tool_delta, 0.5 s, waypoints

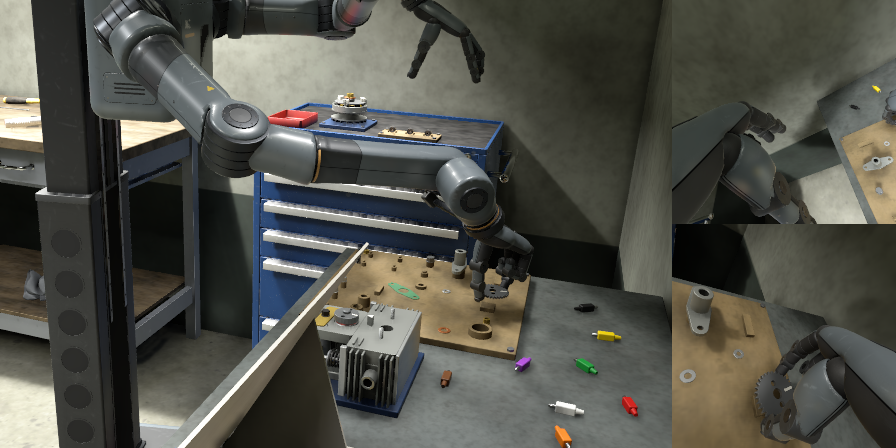R 293 483 1135, 1 100 2, 86 -2 51, 33, tips 16 10 123, 26 73 125, 6 44 64, -13 41 58. L 211 160 1392, 0 100 0, -100 0 9, 96, tips 17 13 122, 29 -106 123, 6 -107 125, -18 -107 121. Base. Camera 522, 1 32 95, 100 -4 0

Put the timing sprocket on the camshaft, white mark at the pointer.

R498486472500500501485t502515499i499486497m500500499r500500500 L500500500 B500500500
